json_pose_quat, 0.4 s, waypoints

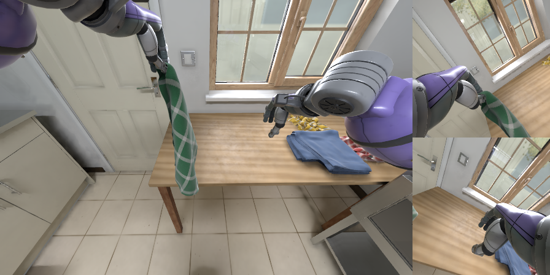R 494 -195 1132, 19 5 -98, 98 -10 19, 46, tips 15 16 125, 21 78 126, 4 78 125, -13 78 122. L 497 99 1293, 38 -12 -92, -91 11 -39, 0, tips 16 -46 121, 17 -56 125, 3 -51 123, -12 -49 122. Base. Head 0 40. Camera 149 0 1375, 77 0 -64, 0 -100 0
{"right": {"position": [0.494, -0.195, 1.132], "rotation": [0.048, 0.737, 0.669, 0.087], "gripper": 0.046, "thumb": [0.015, 0.016, 0.125], "index": [0.021, 0.078, 0.126], "middle": [0.004, 0.078, 0.125], "ring": [-0.013, 0.078, 0.122]}, "left": {"position": [0.497, 0.099, 1.293], "rotation": [0.105, -0.644, 0.738, -0.172], "gripper": 0.000, "thumb": [0.016, -0.046, 0.121], "index": [0.017, -0.056, 0.125], "middle": [0.003, -0.051, 0.123], "ring": [-0.012, -0.049, 0.122]}, "base": [0.000, 0.000, 0.000], "head": [0.002, 0.698]}

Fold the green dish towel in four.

{"right": {"position": [0.486, -0.182, 1.110], "rotation": [0.032, 0.785, 0.604, 0.136]}, "left": {"position": [0.498, 0.099, 1.293], "rotation": [0.119, -0.684, 0.704, -0.149], "thumb": [0.018, -0.066, 0.111], "index": [0.020, -0.038, 0.117], "middle": [0.004, -0.047, 0.121]}, "head": [0.002, 0.697]}
